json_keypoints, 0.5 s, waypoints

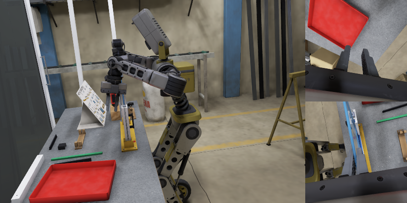R 313 8 1131, 0 51 -86, 100 2 1, 5. L 364 402 1062, 21 13 -97, -96 -16 -23, 26. Base. Camera 282 1525 1436, -9 -95 -31, -99 12 -8
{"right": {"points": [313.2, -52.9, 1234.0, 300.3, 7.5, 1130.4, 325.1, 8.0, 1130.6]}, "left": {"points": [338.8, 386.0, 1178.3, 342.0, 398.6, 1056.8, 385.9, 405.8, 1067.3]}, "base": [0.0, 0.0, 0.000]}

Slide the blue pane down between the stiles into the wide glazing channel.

{"right": {"points": [313.7, -53.5, 1146.7, 302.9, 6.7, 1043.0, 322.9, 7.0, 1043.1]}, "left": {"points": [338.5, 386.0, 1178.3, 341.8, 398.7, 1056.9, 385.7, 405.8, 1067.4]}}
